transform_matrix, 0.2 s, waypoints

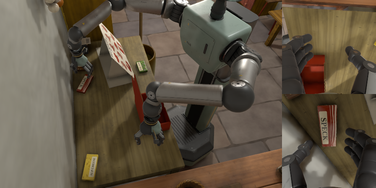R 653 -400 953, 1 0 -100, -72 70 -1, 70, tips 0 -45 145, 23 43 147, 0 43 147, -23 43 147. L 571 227 1011, 10 11 -99, 93 -36 5, 74, tips 0 47 145, 23 -44 147, 0 -45 147, -23 -44 147. Base. Camera 846 588 1961, -33 -51 -79, -85 53 1
right matrix: -0.697 -0.717 0.009 0.653 -0.717 0.697 0.000 -0.400 -0.006 -0.006 -1.000 0.953; gripper: 0.070; thumb: 0.000 -0.045 0.145; index: 0.023 0.043 0.147; middle: 0.000 0.043 0.147; ring: -0.023 0.043 0.147
left matrix: 0.354 0.930 0.100 0.571 0.925 -0.364 0.106 0.227 0.134 0.055 -0.989 1.011; gripper: 0.074; thumb: 0.000 0.047 0.145; index: 0.023 -0.044 0.147; middle: 0.000 -0.045 0.147; ring: -0.023 -0.044 0.147
base: 0.000 0.000 0.000

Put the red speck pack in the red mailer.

right matrix: -0.708 -0.707 0.005 0.657 -0.707 0.708 0.005 -0.407 -0.007 0.001 -1.000 0.945; thumb: 0.000 -0.046 0.145; index: 0.023 0.044 0.147; ring: -0.023 0.044 0.147
left matrix: 0.354 0.930 0.098 0.571 0.926 -0.364 0.105 0.228 0.133 0.054 -0.990 1.011; thumb: 0.000 0.046 0.145
